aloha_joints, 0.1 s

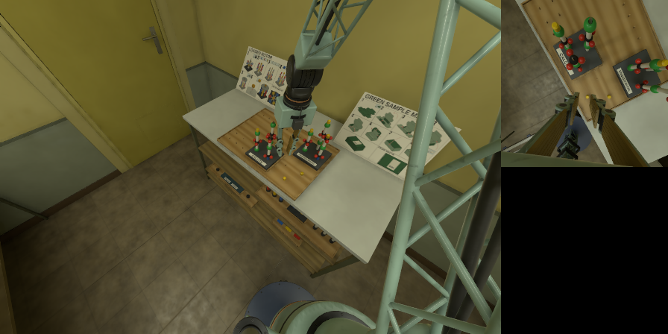R joints -30 31 119 1 29 -5, 593 328 198, 1 1 -100, 56 -83 -1, 29. Torso joints 163. Base. Camera 47 241 784, 54 25 -80, 42 -91 0
[-0.525, 0.548, 2.076, 0.013, 0.508, -0.086, 0.16, 0.163, 0.000, 0.000, 0.000]

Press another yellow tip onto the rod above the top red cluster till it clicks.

[-0.505, 0.594, 2.138, -0.004, 0.412, -0.091, 0.16, 0.163, 0.000, 0.000, 0.000]
